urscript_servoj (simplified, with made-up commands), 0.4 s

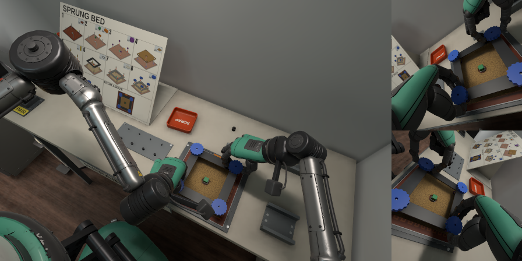R joints 92 46 -86 78 121 -75 -69, 536 -157 57, 0 0 -100, -11 99 0, 35, tips 15 22 124, 24 72 125, 6 71 125, -10 40 65, -21 39 58. L joints 109 5 -101 111 70 -101 131, 383 -65 56, 0 0 -100, -89 -45 0, 36, tips 15 -20 124, 24 -71 125, 6 -71 125, -10 -40 65, -21 -39 59. Torso joints 252. Base. Camera 257 -211 603, 45 34 -83, 65 -76 4
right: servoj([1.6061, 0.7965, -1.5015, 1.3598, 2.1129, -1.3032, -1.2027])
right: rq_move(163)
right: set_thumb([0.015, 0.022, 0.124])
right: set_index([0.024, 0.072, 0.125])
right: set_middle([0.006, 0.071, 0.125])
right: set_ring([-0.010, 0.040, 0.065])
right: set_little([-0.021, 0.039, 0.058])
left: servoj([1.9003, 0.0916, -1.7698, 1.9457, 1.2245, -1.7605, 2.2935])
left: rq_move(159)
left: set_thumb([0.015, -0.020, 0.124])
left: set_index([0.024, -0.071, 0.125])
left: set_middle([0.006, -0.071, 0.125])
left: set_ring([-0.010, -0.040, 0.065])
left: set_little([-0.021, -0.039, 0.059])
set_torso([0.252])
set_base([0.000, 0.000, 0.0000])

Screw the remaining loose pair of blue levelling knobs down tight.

right: servoj([1.6609, 0.9419, -1.5826, 1.6107, 1.9489, -1.0069, -0.6875])
right: rq_move(205)
right: set_thumb([0.018, 0.053, 0.115])
right: set_index([0.022, 0.055, 0.121])
right: set_middle([0.005, 0.057, 0.120])
right: set_ring([-0.010, 0.040, 0.060])
right: set_little([-0.021, 0.039, 0.055])
left: servoj([1.9443, 0.2401, -1.8055, 2.1035, 1.0833, -1.5077, 1.9417])
left: rq_move(205)
left: set_thumb([0.017, -0.053, 0.113])
left: set_index([0.022, -0.056, 0.121])
left: set_middle([0.006, -0.057, 0.120])
left: set_ring([-0.009, -0.040, 0.060])
left: set_little([-0.021, -0.039, 0.055])
set_base([0.000, 0.000, -0.0003])
